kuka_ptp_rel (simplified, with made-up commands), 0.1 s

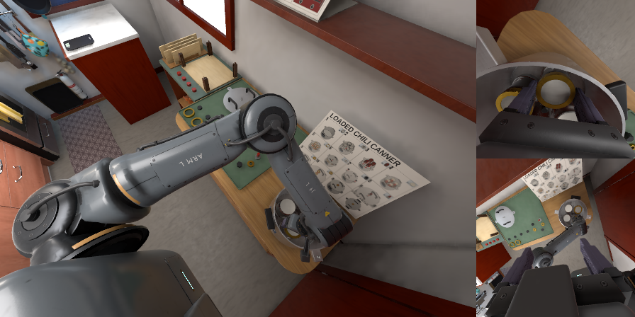R joints 153 2 -138 52 74 110 -53, 450 -13 747, 16 11 -98, -31 -94 -16, 94. L joints 100 -12 -127 90 -51 10 -146, 392 -77 102, 0 0 -100, -37 93 0, 71. Torso joints 768. Base. Head 47 63. Camera 203 46 791, 31 33 -89, 73 -68 0

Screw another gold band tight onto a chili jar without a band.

L: PTP_REL {A1 0.03, A2 -0.03, A3 -0.05, A4 -0.05, A5 0.05, A6 0.06, A7 -0.38}
L: GRIP(61.2)
